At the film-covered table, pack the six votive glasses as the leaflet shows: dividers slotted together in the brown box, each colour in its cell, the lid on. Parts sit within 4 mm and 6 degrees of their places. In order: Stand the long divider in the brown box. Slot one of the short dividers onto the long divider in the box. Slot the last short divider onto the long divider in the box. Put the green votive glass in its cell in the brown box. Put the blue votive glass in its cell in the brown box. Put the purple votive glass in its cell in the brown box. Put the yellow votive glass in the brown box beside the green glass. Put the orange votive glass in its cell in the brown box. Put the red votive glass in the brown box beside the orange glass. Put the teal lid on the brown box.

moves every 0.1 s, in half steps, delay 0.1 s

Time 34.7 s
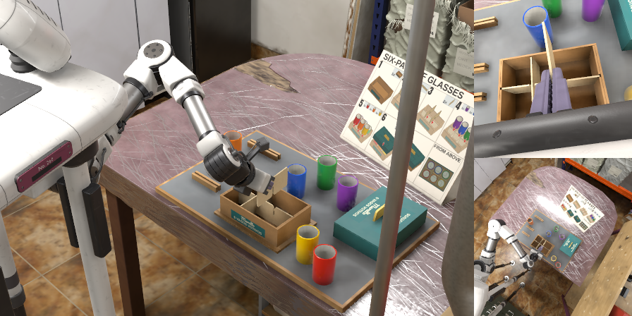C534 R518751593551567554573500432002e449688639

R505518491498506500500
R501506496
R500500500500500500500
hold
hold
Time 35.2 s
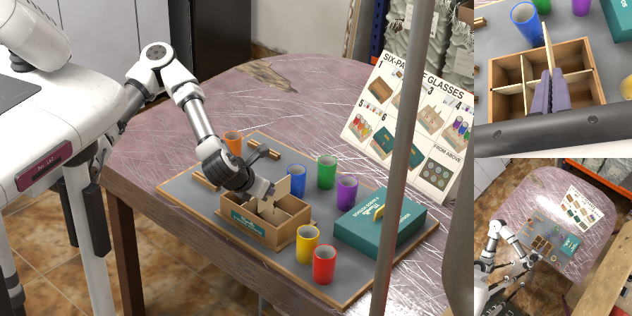C534 R519754591553567552570499429002e450689639

R500512502
R500524502
R500538502
R500544500
R500552500
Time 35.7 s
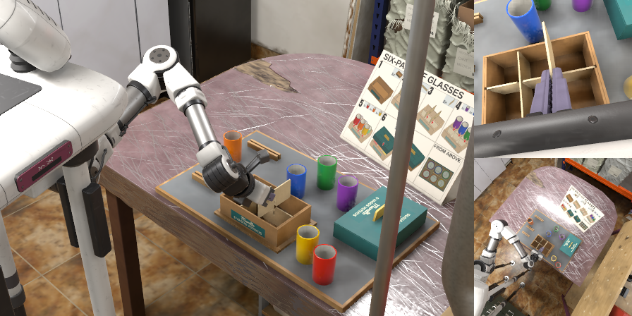C534 R519759591553567552570500429002e451691639

R500556500
R498552500
R498540500
R500524498
hold
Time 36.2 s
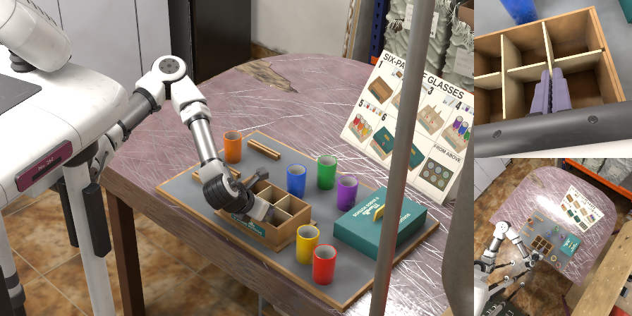C534 R519771591553567552570499429002e455699639

hold
hold
R500502500500500500513
hold
hold
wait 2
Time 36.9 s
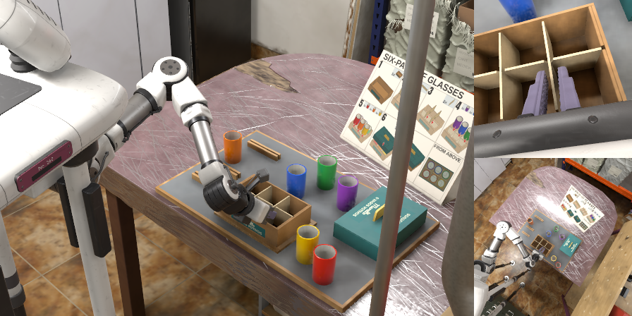C534 R519772591553567552570500429015e456699639

hold
R493478495
R488454490500502500540
R491426493500506500540e468454506
R501416506500514500540e449466521
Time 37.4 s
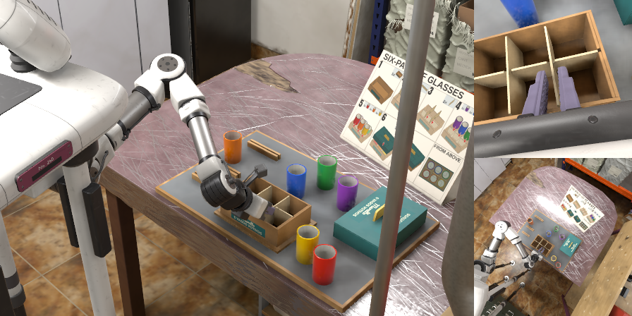C534 R517766590553567551570500428015e455697639

R529430536500524500540e425496546
R554456566500532500540e407514559
R572478587500538500529
R575486591500540500500
R575492591500540500500
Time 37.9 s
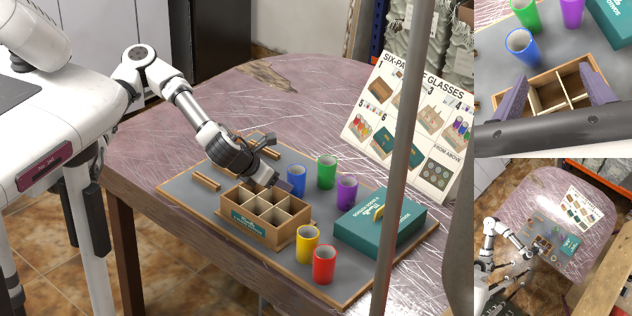C534 R528753603564568537550500413068e436695649

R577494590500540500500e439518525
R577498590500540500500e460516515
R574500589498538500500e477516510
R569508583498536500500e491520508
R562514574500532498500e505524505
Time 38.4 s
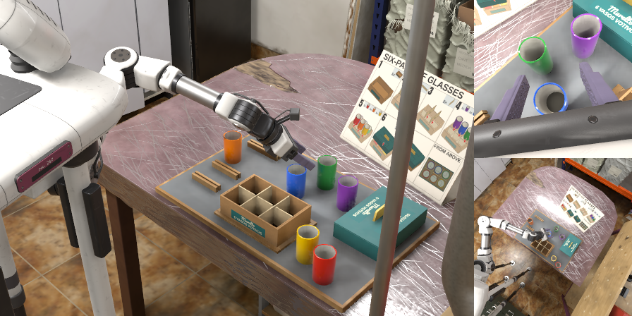C534 R547752625572568514519500402068e423699654

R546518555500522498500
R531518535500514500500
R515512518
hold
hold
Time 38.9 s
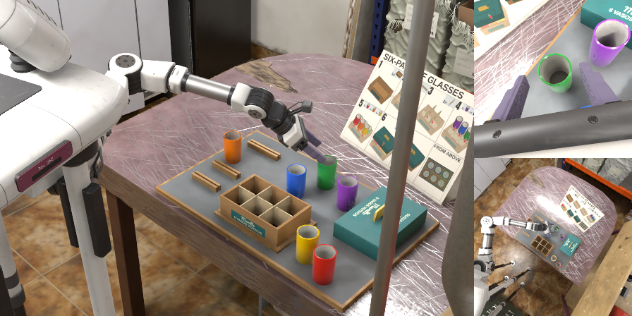C534 R555755636573568504504501400068e425704655

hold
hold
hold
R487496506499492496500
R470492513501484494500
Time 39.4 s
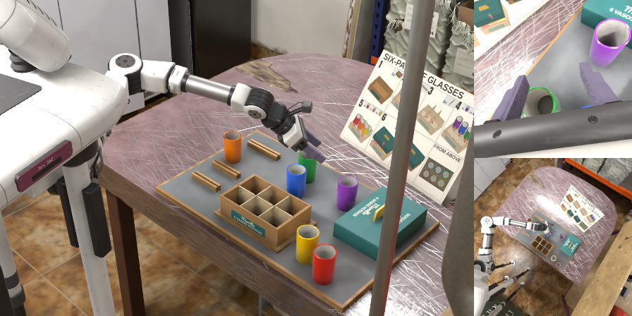C534 R555755636573568504505501400068e425704655

R453492522501474492500
R445494524502470489500
R453500522501474492500
R466504516501482494500
R485504509502490498500
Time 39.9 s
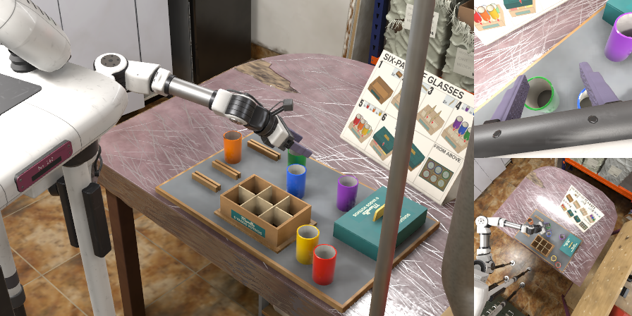C534 R544754641576562520525500403068e415705657

R494502503
hold
hold
hold
R491498506500504500500
R480496514498510500500
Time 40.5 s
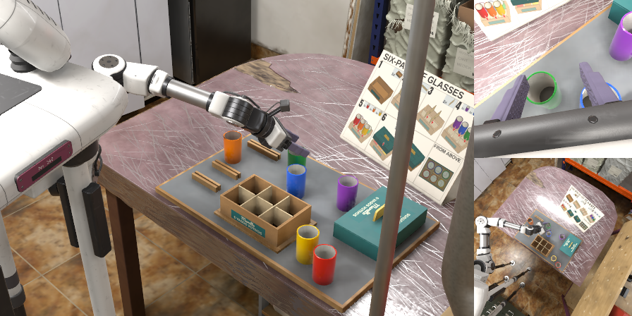C534 R543754641575562522528500404068e414706658

R469494522498514500500e451482500
R466496524500516502500e449478499
R471502521500514502500e461482497
R480508514500510500500
hold
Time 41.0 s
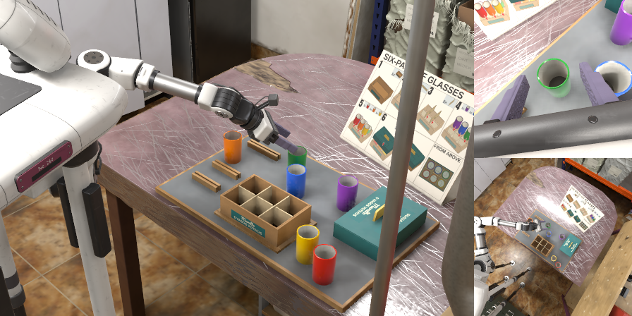C534 R536754646577563514517500401068e404703658

hold
R500500500
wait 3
R509512503500500502500
R519526503
R529542503
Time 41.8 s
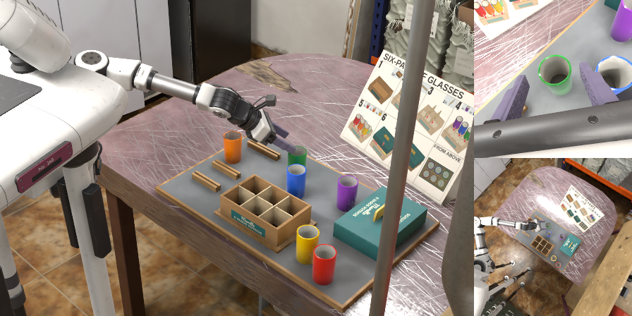C534 R535755647577562513516500401068e403703658

R531546505
R525538506
R519526503500500500478
R510514500
hold
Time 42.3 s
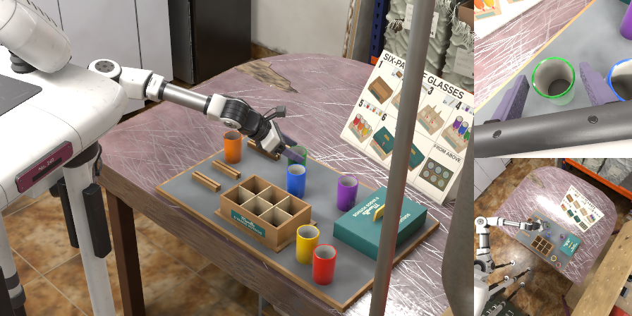C534 R542764648577563513516500401068e410710659

hold
R500500502
hold
hold
R500500500
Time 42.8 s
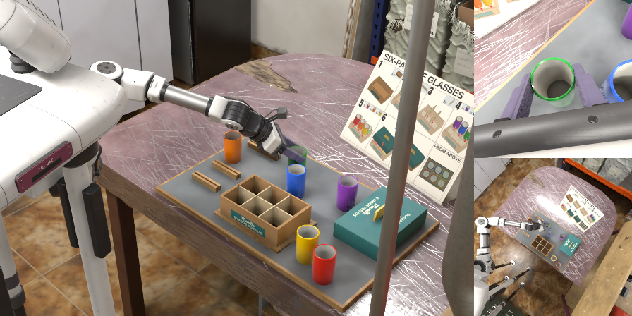C534 R543765648577563513516500401052e410711659

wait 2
R500478500e500480498
R500452500e497460494
R500420500e494438489
R499406494e493432485
R497404470500502500500
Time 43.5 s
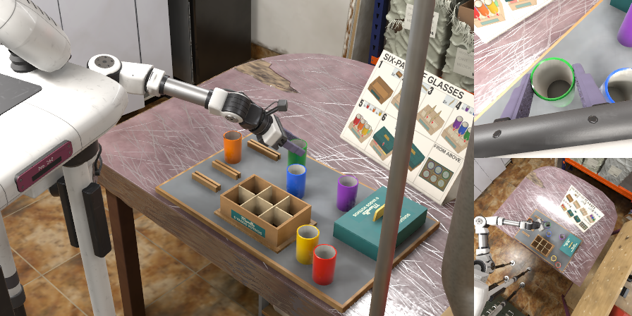C534 R542757648577563513516501401052e410705658

R494418440500506500500
R488452411500508500500
R485480393500510498500e504504501
R486498383500510498500e516526507
R486500383500510500500
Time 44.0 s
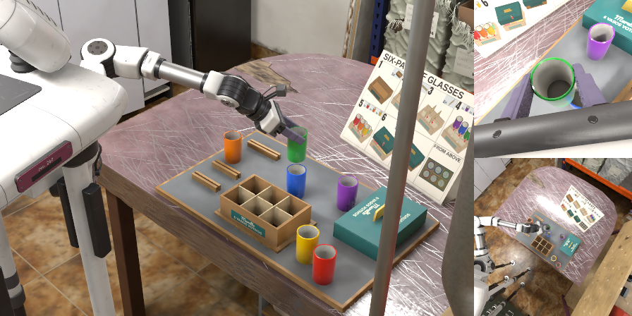C534 R540741632577563509511501401052e409694655

R486500383500510500500
R484500385500510500500
R485506391500510500500
R487512405500508500500
R493520434500506500500
